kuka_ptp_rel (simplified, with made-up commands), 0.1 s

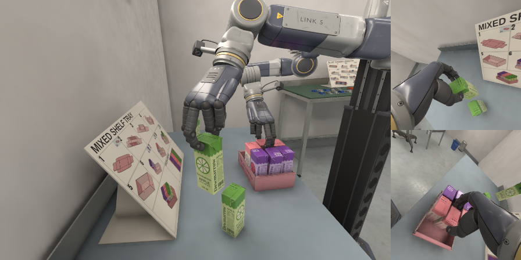R joints 39 86 -89 100 94 -55 -13, 452 -28 1006, 0 0 -100, 31 95 0, 57, tips 16 12 125, 23 82 125, 7 85 125, -10 40 65, -22 39 59. L joints 3 102 -84 29 62 -79 50, 739 123 1141, 0 0 -100, -92 -39 0, 34, tips 14 -21 124, 23 -70 126, 6 -71 125, -11 -43 56, -22 -41 51. Torso joints 606. Base. Camera 877 425 1293, -34 -87 -37, -92 39 -7

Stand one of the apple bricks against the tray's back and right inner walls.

R: PTP_REL {A1 -0.05, A2 0.71, A3 1.18, A4 -0.17, A5 0.92, A6 -1.03, A7 -0.01}
R: GRIP(55.6)
R: SET_middle({middle_x 0.5, middle_y -1.2, middle_z -0.2})
L: GRIP(19.5)
